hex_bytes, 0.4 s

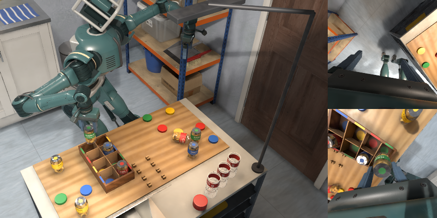R -307 1105 1082, 2 100 0, -99 2 17, 51. L 174 1040 1671, 0 100 0, -32 0 -95, 110. Base. Camera 1292, 2 67 75, 100 -4 0

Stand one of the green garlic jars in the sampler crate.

8528668C78008008008E1800800800800800800000800800800
